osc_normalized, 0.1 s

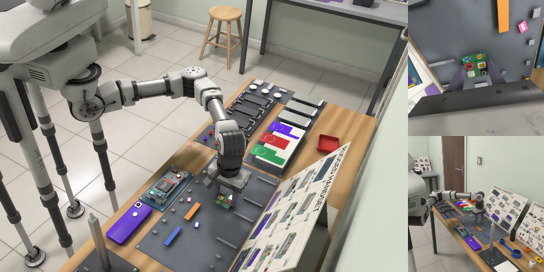R 742 -45 23, 0 -1 -100, -99 16 0, 49. Base. Camera 918 -726 870, -26 71 -65, 93 37 3

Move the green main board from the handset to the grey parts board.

[0.000, 0.000, -0.009, 0.000, 0.000, 0.000, 0.29, 0.000, 0.000, 0.000]
